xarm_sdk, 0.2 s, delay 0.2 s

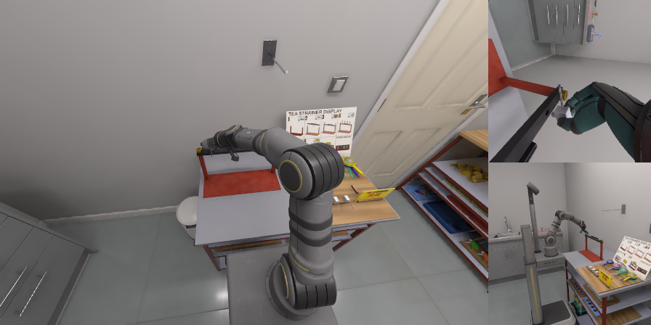R 583 219 1073, 72 1 -69, -1 100 1, 11, tips 13 26 104, 17 49 105, 3 50 105. Base. Head -8 47. Camera 19 148 1554, 67 -9 -73, -14 -99 0
arm.set_servo_cartesian([582.7, 218.8, 1072.5, 179.3, 46.1, 179.9])
arm.set_gripper_position(119)
arm.move_thumb(12.5, 25.5, 104.1)
arm.move_index(17.4, 49.2, 105.3)
arm.move_middle(3.4, 49.5, 104.9)
base.move(0.0, 0.0, 0.0)
head.move(-8.0, 47.1)

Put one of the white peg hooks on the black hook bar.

arm.set_servo_cartesian([583.8, 218.2, 1067.4, 179.3, 45.6, 179.9])
arm.set_gripper_position(0)
arm.move_thumb(13.6, 38.1, 100.5)
arm.move_index(17.0, 40.3, 102.2)
arm.move_middle(3.6, 44.8, 103.0)
